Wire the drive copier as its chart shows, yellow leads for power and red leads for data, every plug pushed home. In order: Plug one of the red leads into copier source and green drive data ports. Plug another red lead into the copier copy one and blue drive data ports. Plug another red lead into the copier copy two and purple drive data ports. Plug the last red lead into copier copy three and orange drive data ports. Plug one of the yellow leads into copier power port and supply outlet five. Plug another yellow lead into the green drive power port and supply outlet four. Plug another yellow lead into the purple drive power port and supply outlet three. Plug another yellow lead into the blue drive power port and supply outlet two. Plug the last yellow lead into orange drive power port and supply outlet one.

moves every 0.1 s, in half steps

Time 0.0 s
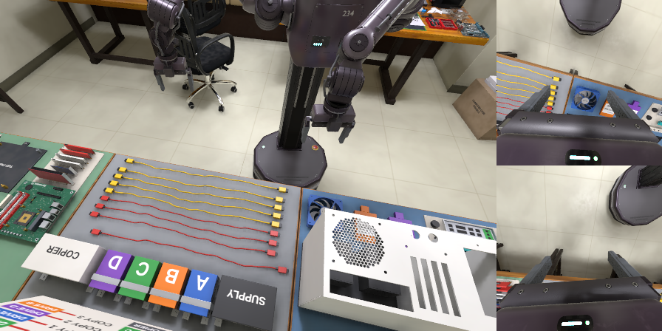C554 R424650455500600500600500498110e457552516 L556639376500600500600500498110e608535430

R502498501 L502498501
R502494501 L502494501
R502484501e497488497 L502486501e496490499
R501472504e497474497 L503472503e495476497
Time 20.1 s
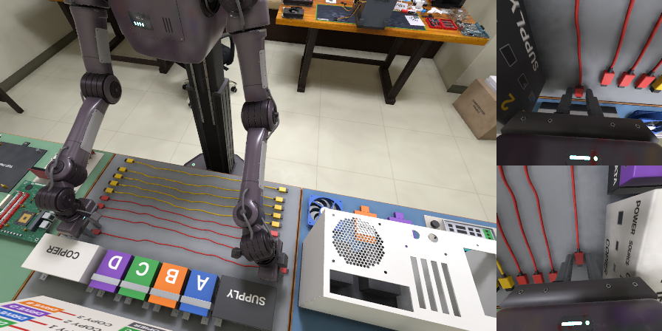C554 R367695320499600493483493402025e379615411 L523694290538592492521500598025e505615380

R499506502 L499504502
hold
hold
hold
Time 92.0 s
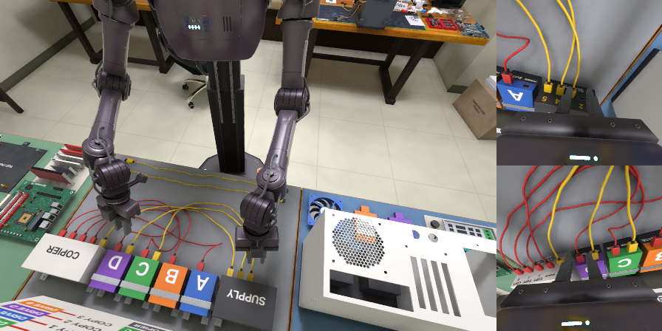C554 R399675318482592466589500454026e386617422 L504675295502595470600500506026e531617398

R455498608500560500500 L538500593500440500500
R454500610501562502500 L538502591502440499500
R453500608501562502500 L538502591502440499500
R455500608500560500500 L538502593500438500500
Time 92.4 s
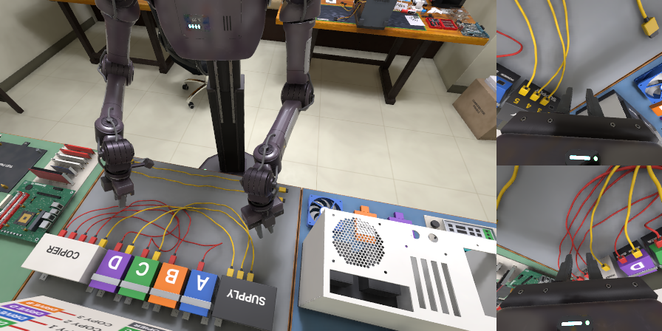C554 R390675339470592475563500423026e383616441 L510674312513596474590500544026e539622413

R455500610500560500500 L538502593500438500500
R454504610501560502500 L538504593500440500500
R453512608501560502500 L538512593502440499500
R456528605500558500500 L537530589502442499500
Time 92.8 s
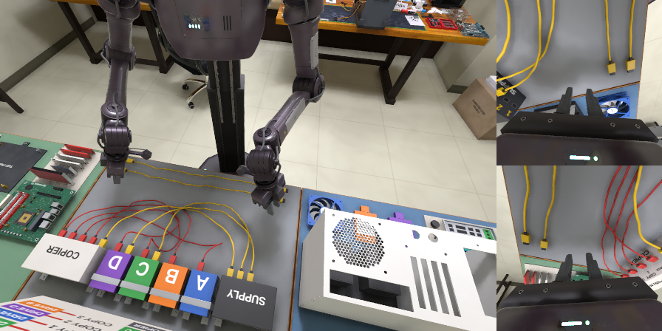C554 R379676365462592493517500401026e382612457 L520676335524596483556500583026e550621423

R459542598500556500500 L533544584500444500500
R465546582501546502500 L527546569500454500500
R475540561501532502500 L520540550502468499500
R487526535500518500500 L512528530502482499500
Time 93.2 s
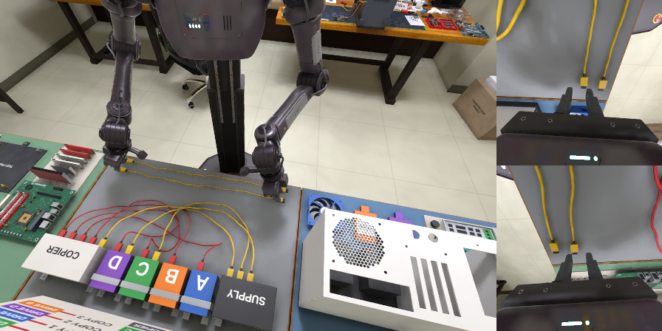C554 R372684382461592506484500401026e385609466 L525684349528596492527500596026e553620430

R494510514500508500500 L506512513500492500500
R497502505 L504502505
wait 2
R502498501
hold
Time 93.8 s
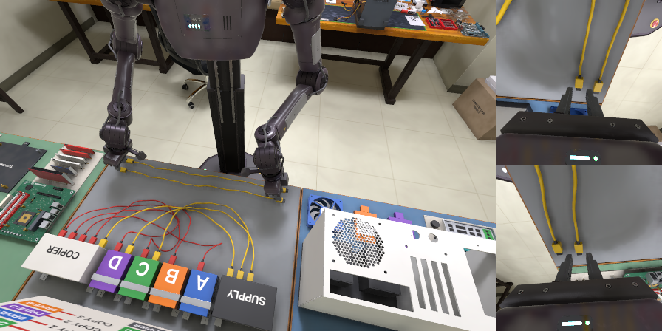C554 R370687385462592508479500402026e386609467 L526687352528596494521500598026e553620431

hold
L500500500
hold
L500500500
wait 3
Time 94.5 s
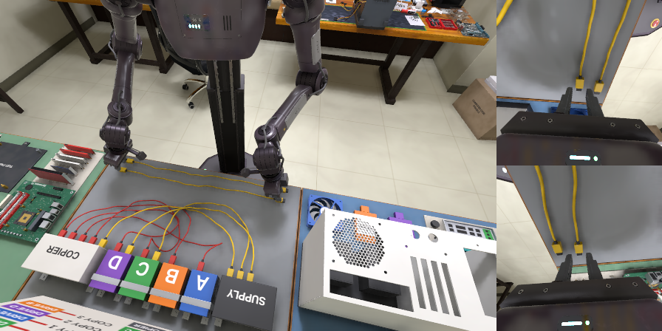C554 R370687385462592508479500402026e386609467 L526687352528596494521500598026e553620431

R501512502 L499512502
R499524502 L499526502500502500500
R499528502 L499532502
R501528502e489500489 L498530501
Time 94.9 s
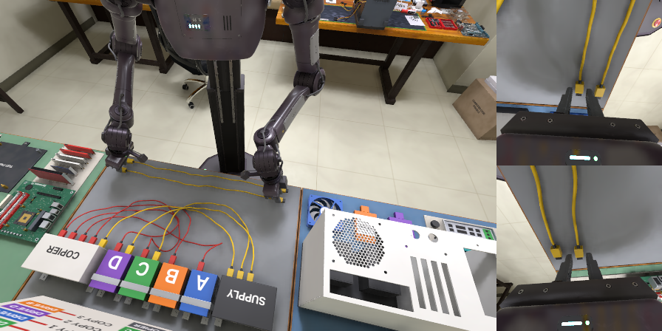C554 R370691385462592508479500402026e386609465 L526692352528596494522500598026e550621431

R501522502e489500489 L500522500
R501514502500500500474e496502493 L501514502500502500474
R502506501e503502497 L501506502
Re502502499
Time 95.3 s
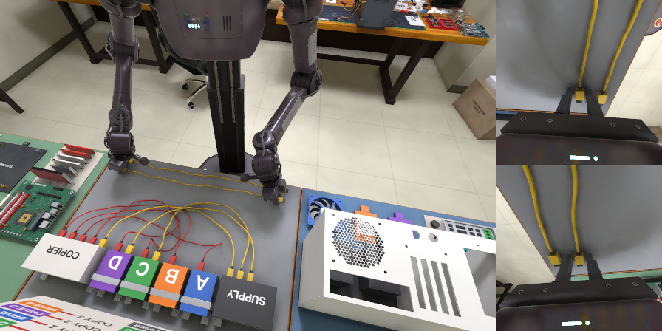C554 R370695385462592508479500402023e384609464 L526695352528596494523500597026e548622432

hold
hold
hold
hold
hold
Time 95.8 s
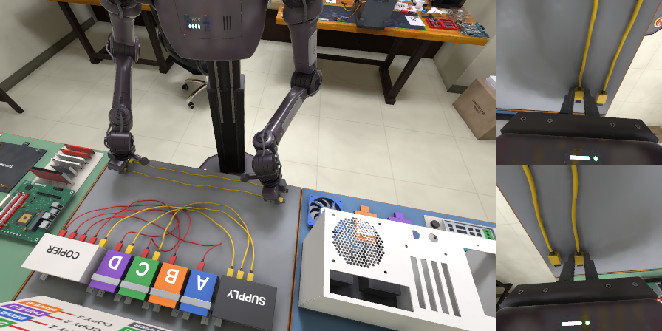C554 R370695385462592508479500402017e384609464 L526695352528596494523500597017e549622432

R504480501500498500500 L500480500
R509456495500496500500 L499456498498502501500
R529432477500488500500 L498432486498512501500
R553422458500478500500 L495422472500522500500
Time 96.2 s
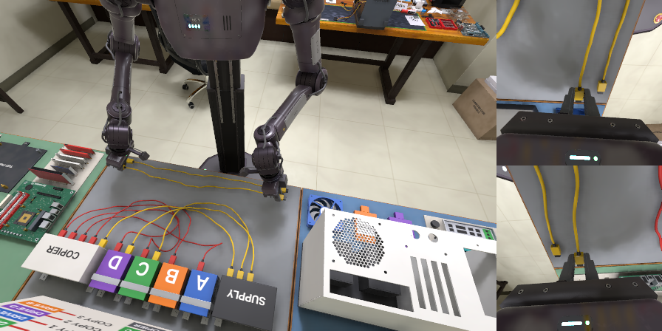C554 R375684382462592505486500401017e384609465 L525684349528596491529501596017e553621431

R577442440500468500500 L488442458502532499500
R589470426500462500500 L486470448502538499500
R594488420500458500500 L485488444500540500500
R597496422500458500500 L485496444498542501500
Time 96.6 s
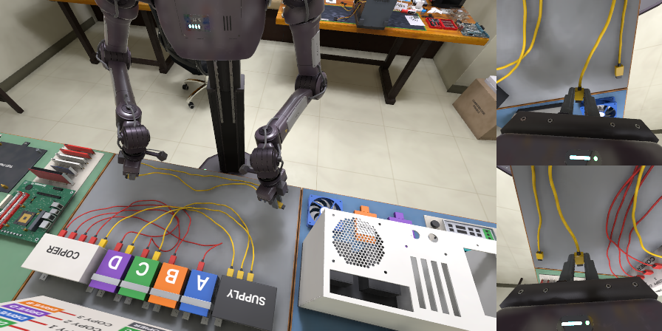C554 R394678365461592494515500401017e378611452 L522678337525596484555499584017e551621425

R599500423500458500500 L483498447498542501500
R599500423499458498500 L485498446500542500500
R599498423499458498500 L485498446500542500500
R599498423499458498500 L485498446498542501500
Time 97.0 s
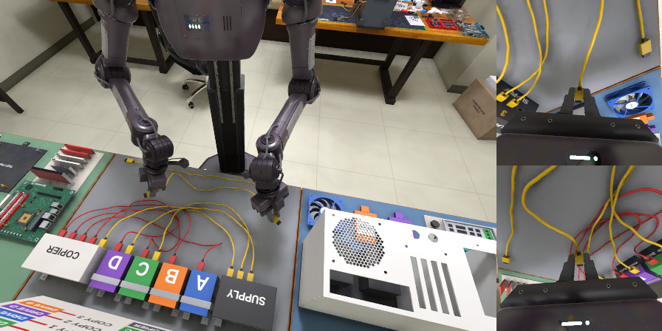C554 R415678347465592482546501411017e381616432 L518678325519596477579499561017e545622421

R599498421499458498500 L485498446499542502500
R599498421499458498500 L485498446501542502500
R599498421499456498500 L483498447500542500500
R599498421499456498500 L483498447498540501500
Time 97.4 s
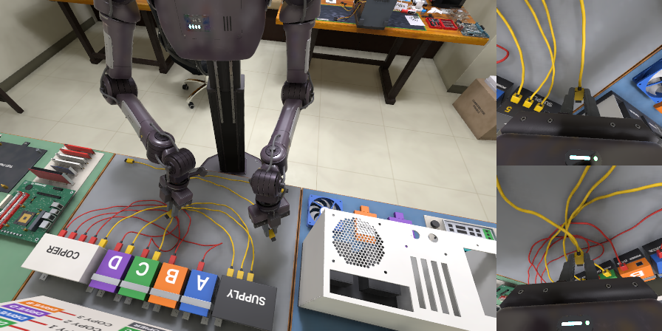C554 R434678331471592473569501428017e391618414 L515678314511596474593499537017e538622415

R597498423499458498500 L483498447498540501500
R597498423499458498500 L486498448500542500500e486486450
R594500426499460498500e561474421 L486500450500540500500e487482445
R587504431499464498500 L487504452500536500500
